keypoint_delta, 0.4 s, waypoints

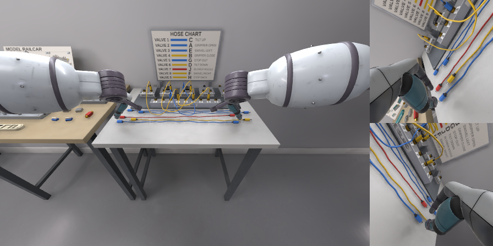R 265 362 504, 53 85 6, -2 -5 100, 9, tips 21 37 154, 23 79 155, 9 55 93. L -331 362 509, -52 85 5, -2 4 -100, 9, tips 21 -37 153, 23 -79 155, 9 -54 93. Base. Head 0 40. Camera 1272, 0 64 77, 100 0 0

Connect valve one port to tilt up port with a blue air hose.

R496521495510494495511493504t500500500i500500500m500500500 L496518493491494505490494496t500500500i500500500m500500500 B500500500
